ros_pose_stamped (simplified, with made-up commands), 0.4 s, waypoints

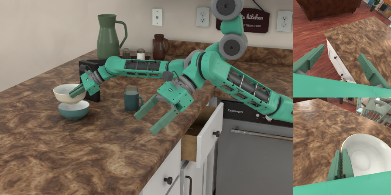R 516 -672 163, 78 -32 -53, -16 -93 33, 6. L 538 74 319, 80 -8 -60, -10 -100 0, 104. Base. Camera 1081 1042 798, -46 -82 -34, -87 49 -1
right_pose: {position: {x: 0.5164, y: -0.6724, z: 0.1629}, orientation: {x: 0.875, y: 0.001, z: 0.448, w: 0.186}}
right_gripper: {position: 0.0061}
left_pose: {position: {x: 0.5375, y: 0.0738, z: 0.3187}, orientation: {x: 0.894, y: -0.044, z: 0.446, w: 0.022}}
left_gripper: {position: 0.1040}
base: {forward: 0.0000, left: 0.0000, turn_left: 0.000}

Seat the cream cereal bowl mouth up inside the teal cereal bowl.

right_pose: {position: {x: 0.4859, y: -0.7455, z: 0.1521}, orientation: {x: 0.873, y: -0.049, z: 0.434, w: 0.216}}
right_gripper: {position: 0.0004}
left_pose: {position: {x: 0.5377, y: 0.0738, z: 0.3184}, orientation: {x: 0.894, y: -0.043, z: 0.446, w: 0.021}}
base: {forward: 0.0000, left: -0.0001, turn_left: 0.000}
